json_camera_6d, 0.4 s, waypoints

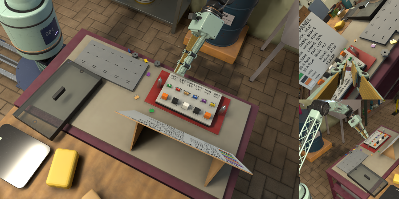R 131 -126 1052, -47 87 16, -26 -30 92, 17. Base. Camera 1800, 8 -49 -87
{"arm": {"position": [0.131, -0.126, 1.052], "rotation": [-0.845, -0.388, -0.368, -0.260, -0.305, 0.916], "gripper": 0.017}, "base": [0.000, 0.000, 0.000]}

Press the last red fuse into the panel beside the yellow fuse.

{"arm": {"position": [0.216, -0.088, 1.038], "rotation": [-0.466, -0.371, -0.803, -0.767, -0.283, 0.576], "gripper": 0.000}, "base": [0.000, 0.000, 0.000]}
